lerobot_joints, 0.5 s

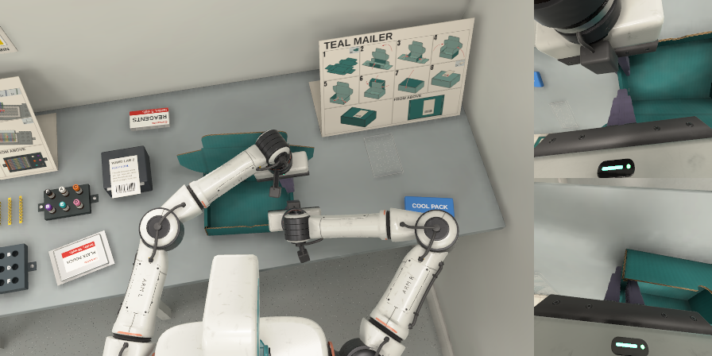R joints 107 38 -112 124 -113 73 -90, 467 -140 24, 45 -2 -89, -1 100 -3, 10. L joints 99 -12 -90 48 -77 85 -120, 512 -135 89, 0 -18 -98, -1 98 -18, 0. Torso joints 296. Base. Camera -2 -46 1427, 38 -2 -93, -6 -100 0
{"right_j1.pos": 107.1, "right_j2.pos": 38.0, "right_j3.pos": -112.2, "right_j4.pos": 124.2, "right_j5.pos": -113.1, "right_j6.pos": 73.1, "right_j7.pos": -90.1, "right_grip.pos": 8, "left_j1.pos": 98.7, "left_j2.pos": -11.5, "left_j3.pos": -89.9, "left_j4.pos": 47.9, "left_j5.pos": -77.2, "left_j6.pos": 85.4, "left_j7.pos": -119.6, "left_grip.pos": 0, "t1.pos": 295.6, "forward.pos": 0.0, "left.pos": 0.0, "turn_left.pos": 0.0}

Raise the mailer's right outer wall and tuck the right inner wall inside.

{"right_j1.pos": 108.1, "right_j2.pos": 37.2, "right_j3.pos": -111.7, "right_j4.pos": 124.1, "right_j5.pos": -111.8, "right_j6.pos": 74.5, "right_j7.pos": -90.4, "right_grip.pos": 20, "left_j1.pos": 102.4, "left_j2.pos": -4.8, "left_j3.pos": -88.7, "left_j4.pos": 55.5, "left_j5.pos": -75.8, "left_j6.pos": 90.0, "left_j7.pos": -118.0, "left_grip.pos": 0, "t1.pos": 295.0, "forward.pos": -0.1, "left.pos": 0.1, "turn_left.pos": 0.0}
